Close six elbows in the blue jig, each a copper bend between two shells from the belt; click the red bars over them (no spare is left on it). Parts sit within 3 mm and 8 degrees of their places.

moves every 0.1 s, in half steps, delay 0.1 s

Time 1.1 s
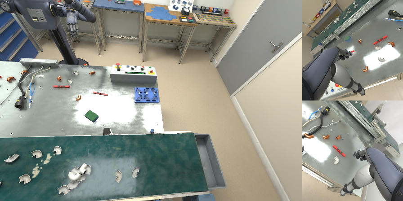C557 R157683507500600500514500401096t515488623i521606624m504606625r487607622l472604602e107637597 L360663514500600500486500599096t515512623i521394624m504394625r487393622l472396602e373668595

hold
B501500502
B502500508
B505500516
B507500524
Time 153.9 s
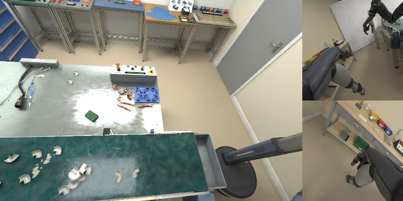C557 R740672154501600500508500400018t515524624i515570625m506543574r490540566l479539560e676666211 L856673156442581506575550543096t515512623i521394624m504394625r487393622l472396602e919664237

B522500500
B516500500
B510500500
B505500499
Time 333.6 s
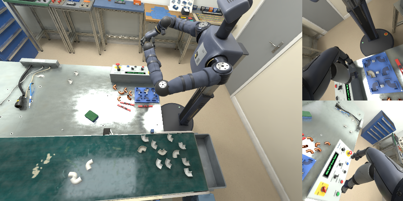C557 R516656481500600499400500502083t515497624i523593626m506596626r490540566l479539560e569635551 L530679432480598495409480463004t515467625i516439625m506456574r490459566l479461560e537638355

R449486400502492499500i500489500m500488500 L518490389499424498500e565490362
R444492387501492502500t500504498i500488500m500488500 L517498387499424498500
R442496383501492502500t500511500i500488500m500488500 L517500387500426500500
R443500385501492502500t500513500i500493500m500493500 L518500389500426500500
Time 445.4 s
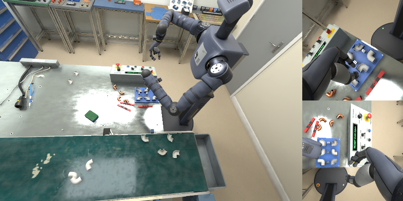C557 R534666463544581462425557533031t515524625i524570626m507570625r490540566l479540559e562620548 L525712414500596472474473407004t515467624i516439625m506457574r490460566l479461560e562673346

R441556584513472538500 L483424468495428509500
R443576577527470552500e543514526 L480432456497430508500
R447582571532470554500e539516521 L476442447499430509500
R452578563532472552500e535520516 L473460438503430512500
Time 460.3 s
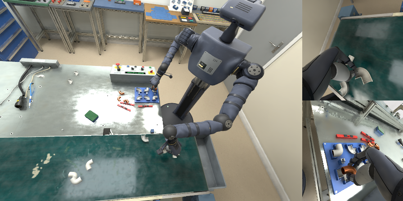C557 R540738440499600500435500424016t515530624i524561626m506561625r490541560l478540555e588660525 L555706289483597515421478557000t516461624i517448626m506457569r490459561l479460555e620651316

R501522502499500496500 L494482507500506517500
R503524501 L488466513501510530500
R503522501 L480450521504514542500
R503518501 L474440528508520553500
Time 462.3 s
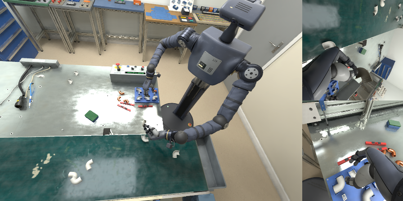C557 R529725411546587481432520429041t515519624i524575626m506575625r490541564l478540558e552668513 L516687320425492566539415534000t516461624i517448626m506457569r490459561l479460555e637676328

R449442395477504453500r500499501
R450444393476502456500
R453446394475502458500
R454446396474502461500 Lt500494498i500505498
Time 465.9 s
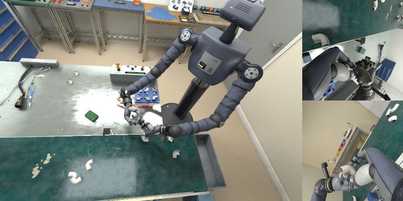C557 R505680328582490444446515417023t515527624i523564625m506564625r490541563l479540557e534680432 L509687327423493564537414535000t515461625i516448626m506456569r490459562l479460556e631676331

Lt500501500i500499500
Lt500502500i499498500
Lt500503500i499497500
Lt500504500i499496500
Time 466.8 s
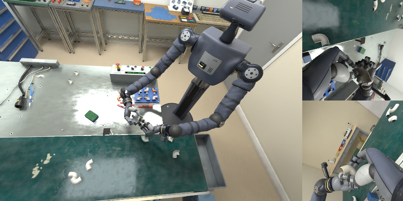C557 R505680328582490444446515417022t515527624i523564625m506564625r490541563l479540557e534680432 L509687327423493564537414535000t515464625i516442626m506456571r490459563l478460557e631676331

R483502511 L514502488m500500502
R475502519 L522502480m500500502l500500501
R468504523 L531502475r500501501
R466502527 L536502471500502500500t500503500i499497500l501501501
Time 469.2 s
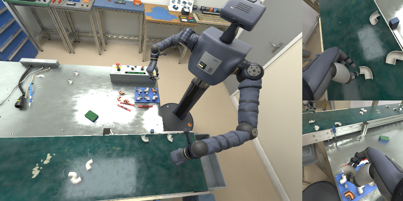C557 R536693429540588474435507424022t515527624i523564625m506564625r490541563l479540557e578662525 L567704282527596509593472524004t515467625i515440626m506456574r490460566l479461559e652651304

R515624526523500536500t500502499 L505512496
R517620526522500534500t499500500i501502500m500501500r500499503l500499502 L502504499498502501500
R518604523518500529500 L500500500
R510560513511500517500l500500502
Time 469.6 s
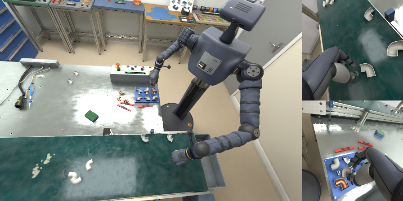C557 R539720436516598490434503425019t516530624i523563625m506564625r490541563l478539557e597664521 L568708280523597502596477517004t515467625i515440626m506456574r490460566l479461559e656652305

R502518506
R498502501
hold
hold
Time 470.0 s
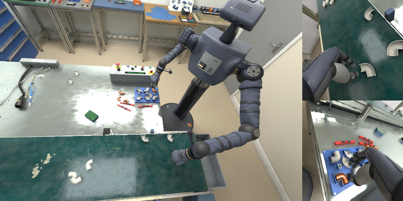C557 R540728438508600495434502425021t515529624i524565625m506565625r490540566l478539559e602665519 L568708280523597502596477517004t515467625i515440626m506456574r490460566l479461559e656652305

Rt500498500i500502500m500502500
Rt500495500i500505500m500505500
R500500500t500495500
hold
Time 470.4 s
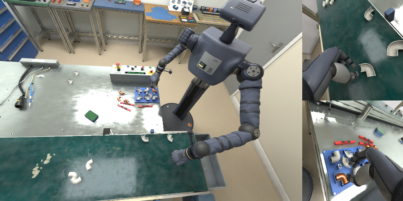C557 R540728438508600495434502425025t515527624i524567625m506567625r490540566l478539559e602665519 L568708280523597502596477517004t515467625i515440626m506456574r490460566l479461559e656652305

hold
R500484500 L500486500
R497462499 L503466501
R473442498491504499500 L515442509498484505500
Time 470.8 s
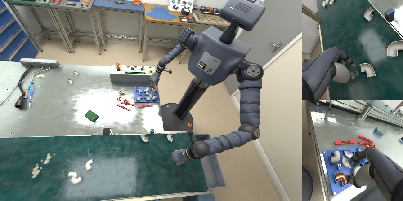C557 R540727438508600495434502425031t515524624i524570625m506569625r490540566l478539559e602665519 L568707280523597502596477517004t515467625i515440626m506456574r490460566l479461559e656652304

R441430498482510499500 L532426520497464514500
R422426495478512498500 L553430535497452519500
R414426485478512498500 L571446549494446517500
R414428474482512499500 L576478554493448516500
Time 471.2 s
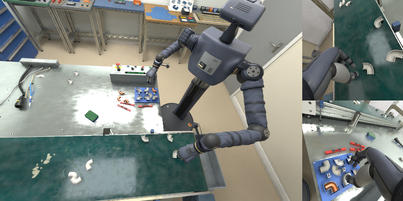C557 R529712437508598484429494429031t515524624i524570625m506569625r490540566l478539559e594663523 L574692285513599504591486539004t515467625i515440626m506456574r490460566l479461559e669649303

R416430463485510500500 L570508551493454514500
R423434447492508501500 L552518539496464510500
R432438433499504503500 L531516524498478505500
R446448414506500504500 L515510511499490503500
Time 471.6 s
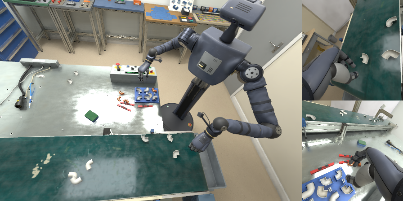C557 R511697428507596472424487436031t515524624i524570625m506569625r490540566l478539559e574669519 L589691295501600500573499568004t515467625i515440626m506456574r490460566l479461559e687649307

R459462398513498506500e356518422 L505504502500496500500
R473480390520496507500e363512406
R486494389523494508500e383510392 L499502498
R495506396522492506500e414516384
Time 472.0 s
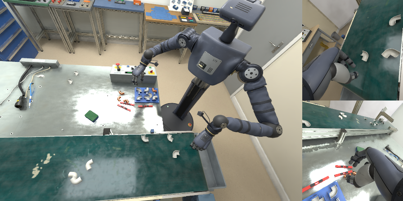C557 R501689407505598482426491434031t515524624i524570625m506569625r490540566l478539559e543673503 L591692297500600500569500572004t515467625i515440626m506456574r490460566l479461559e689649308

R500514405520492507500
R503514423516494507500
R505510448510494503500
R502506473505496502500
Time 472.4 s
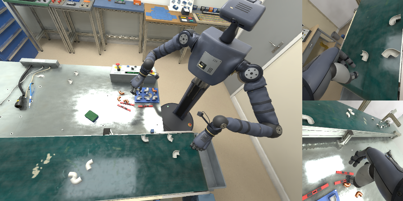C557 R501691387500600498429499429031t515524624i524570625m506569625r490540566l478539559e529676479 L591692297500600500569500572004t515467625i515440626m506456574r490460566l479461559e689649308

R501502491
hold
hold
hold
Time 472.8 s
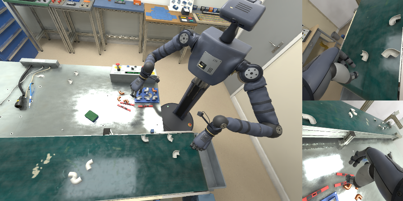C557 R501692384500600500431500428031t515524624i524570625m506569625r490540566l478539559e528677474 L591692297500600500570500572004t515467625i515440626m506456574r490460566l479461559e689649308

B500500497
B500500487
B500500473
R500500504 L497498503 B500500459
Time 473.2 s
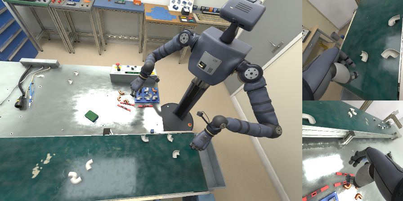C557 R500692386499600500429500429031t515524624i524570625m506569625r490540566l478539559e529677476 L589692297500600500571500571004t515467625i515440626m506456574r490460566l479461559e687649307

B500500447
R497502503 B500500438
R499500503 L498500501 B500500433
L498500501 B500500429
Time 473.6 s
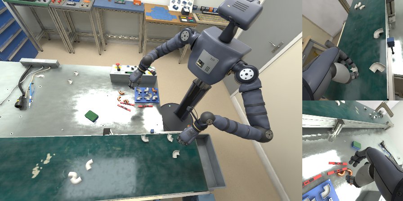C557 R495692407500600500419500441031t515524624i524570625m506569625r490540566l478539559e537677492 L569692306500600500581500559004t515467625i515440626m506456574r490460566l479461559e667649300

B500500428
B500500430
B500500435
R500500500 B500500443
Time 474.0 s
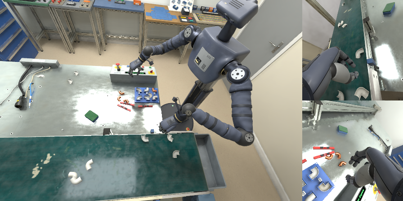C557 R493692438500600500408500460031t515524624i524570625m506569625r490540566l478539559e553677511 L543692323500600500592500540004t515467625i515440626m506456574r490460566l479461559e638650296

B500500454
B500500466
R501500497 L503500497 B500500479
R500500496 B500500491
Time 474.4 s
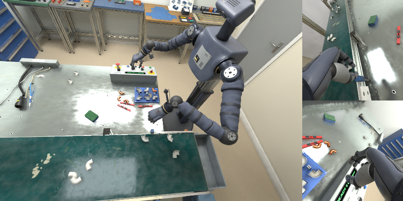C557 R496692458500600500404500474031t515524624i524570625m506569625r490540566l478539559e566677522 L528692338500600500596500526004t515467625i515440626m506456574r490460566l479461559e618650297

L503500497
hold
hold
hold
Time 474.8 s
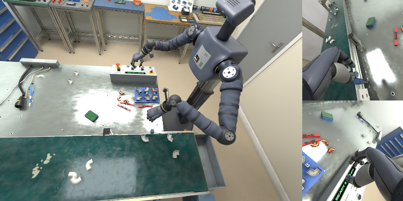C557 R496692460500600500403500475031t515524624i524570625m506569625r490540566l478539559e567677523 L527692339500600500597500525004t515467625i515440626m506456574r490460566l479461559e616649297

R499498503 L499498503
R501492513 L501496513500506500500
R503484529 L501494530499516498500
R506474558 L502488559500530496500
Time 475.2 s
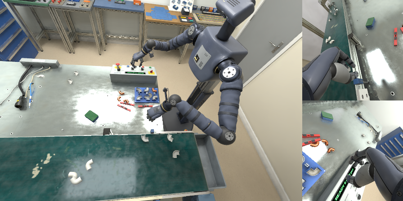C557 R496692461500600500403500475031t515524624i524570625m506569625r490540566l478539559e567677524 L527692340500600500597500523004t515467625i515440626m506456574r490460566l479461559e616649297

R506468584 L503484587500544496500
R507488598 L504486611500554496500
R507510597 L504490623500560494500
R505516571499500498500 L504494628498564494500
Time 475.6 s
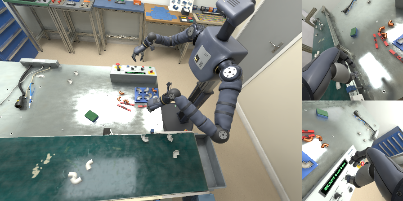C557 R497687478499600500403499475031t515524624i524570625m506569625r490540566l478539559e574670536 L528689358503600499600497492004t515467625i515440626m506456574r490460566l479461559e608652300

R502512542 L504498628498564494500
R501508519 L505500625498564494500e416510553
L505502625496564495500
R500500500 L504506628496562495500
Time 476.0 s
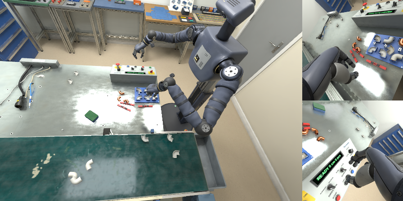C557 R498690489500600500403500475031t515524624i524570625m506569625r490540566l478539559e582666542 L529689386506600494583492446004t515467625i515440626m506456574r490460566l479461559e590656311

L506514627496562495500
L506538616495564498500
L504566602495564498500
L505592578495562498500
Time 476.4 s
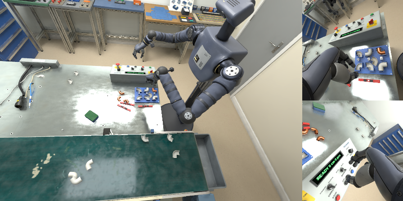C557 R498690489500600500403500475031t515524624i524570625m506569625r490540566l478539559e582666542 L530693413505599487547486413004t515467625i515440626m506456574r490460566l479461559e573658329

L505610556496562500500
L504620542496564500500
L503620535496562501500
L504610531496556501500
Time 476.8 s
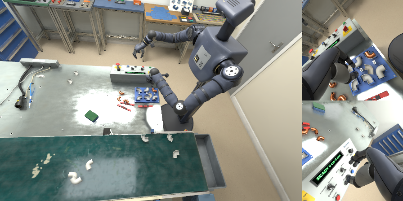C557 R498690489500600500403500475031t515524624i524570625m506569625r490540566l478539559e582666542 L530716427499598481501481402004t515467625i515440626m506456574r490460566l479461559e568663345

L502594527497550503500
L503566518497536503500
L502538510499520503500
L501516504501510502500
